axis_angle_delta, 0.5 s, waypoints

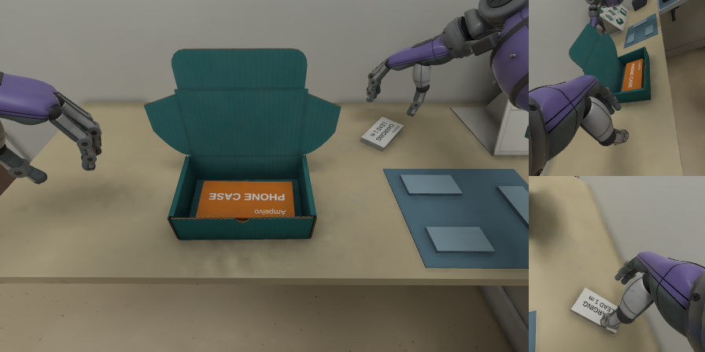R 697 -273 850, 0 0 -100, 67 74 0, 72, tips 15 3 125, 21 90 126, 4 90 125, -13 91 122. L 439 256 913, 0 0 -100, -50 87 0, 39, tips 15 -20 124, 21 -74 125, 4 -74 125, -13 -75 121. Base. Head 0 47. Camera 208 0 1143, 68 0 -73, 0 -100 0

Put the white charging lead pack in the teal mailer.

right position: -0.2 -0.4 -6.4; rotation: 0.02 -0.26 0.96 0.5; gripper: 6.9; thumb: 0.0 0.2 0.0; index: 0.0 -0.2 0.0; middle: 0.0 -0.1 0.0; ring: 0.0 -0.2 0.0
left position: 0.0 0.0 0.0; gripper: 4.0; thumb: 0.0 0.0 0.0
base: 0.0 0.0 0.0
